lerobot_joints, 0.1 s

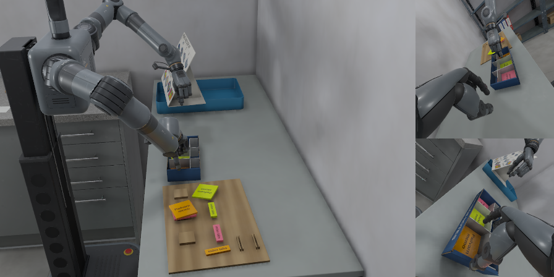R joints 76 71 -118 111 -37 6 90, 442 -113 71, 17 0 -99, 15 99 3, 60, tips 17 -5 123, 28 97 125, 6 44 75, -13 40 66. L joints 86 96 -106 126 126 -27 -51, 464 232 171, 4 -8 -100, -38 92 -8, 10, tips 17 -28 124, 25 -65 125, 6 -44 75, -13 -40 67. Torso joints 769. Base. Camera 454 -1511 909, 6 88 -47, 100 -9 -3
{"right_j1.pos": 76.0, "right_j2.pos": 70.9, "right_j3.pos": -118.4, "right_j4.pos": 110.6, "right_j5.pos": -36.8, "right_j6.pos": 6.5, "right_j7.pos": 89.9, "right_grip.pos": 62, "right_thumb_x.pos": 16.6, "right_thumb_y.pos": -5.4, "right_thumb_z.pos": 123.3, "right_index_x.pos": 28.2, "right_index_y.pos": 97.4, "right_index_z.pos": 125.0, "right_middle_x.pos": 5.6, "right_middle_y.pos": 43.9, "right_middle_z.pos": 74.9, "right_ring_x.pos": -13.1, "right_ring_y.pos": 40.4, "right_ring_z.pos": 66.5, "left_j1.pos": 85.6, "left_j2.pos": 96.3, "left_j3.pos": -105.7, "left_j4.pos": 125.8, "left_j5.pos": 125.8, "left_j6.pos": -27.0, "left_j7.pos": -50.9, "left_grip.pos": 10, "left_thumb_x.pos": 17.0, "left_thumb_y.pos": -28.0, "left_thumb_z.pos": 123.7, "left_index_x.pos": 25.1, "left_index_y.pos": -64.5, "left_index_z.pos": 124.7, "left_middle_x.pos": 5.6, "left_middle_y.pos": -43.6, "left_middle_z.pos": 75.3, "left_ring_x.pos": -13.1, "left_ring_y.pos": -39.8, "left_ring_z.pos": 66.8, "t1.pos": 768.6, "forward.pos": 0.0, "left.pos": 0.0, "turn_left.pos": 0.0}

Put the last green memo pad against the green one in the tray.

{"right_j1.pos": 78.6, "right_j2.pos": 71.8, "right_j3.pos": -120.4, "right_j4.pos": 112.1, "right_j5.pos": -36.8, "right_j6.pos": 5.4, "right_j7.pos": 91.5, "right_grip.pos": 65, "right_thumb_x.pos": 16.6, "right_thumb_y.pos": -7.3, "right_thumb_z.pos": 123.3, "right_index_x.pos": 28.2, "right_index_y.pos": 99.4, "right_index_z.pos": 125.0, "right_middle_x.pos": 5.6, "right_middle_y.pos": 44.2, "right_middle_z.pos": 74.7, "right_ring_x.pos": -13.1, "right_ring_y.pos": 40.4, "right_ring_z.pos": 66.9, "left_j1.pos": 85.6, "left_j2.pos": 96.3, "left_j3.pos": -105.8, "left_j4.pos": 125.8, "left_j5.pos": 125.9, "left_j6.pos": -27.0, "left_j7.pos": -50.9, "left_grip.pos": 10, "left_thumb_x.pos": 17.1, "left_thumb_y.pos": -28.2, "left_thumb_z.pos": 123.7, "left_index_x.pos": 25.3, "left_index_y.pos": -64.1, "left_index_z.pos": 124.9, "left_middle_x.pos": 5.6, "left_middle_y.pos": -44.0, "left_middle_z.pos": 75.8, "left_ring_x.pos": -13.3, "left_ring_y.pos": -40.6, "left_ring_z.pos": 66.6, "t1.pos": 768.7, "forward.pos": 0.0, "left.pos": 0.0, "turn_left.pos": 0.0}
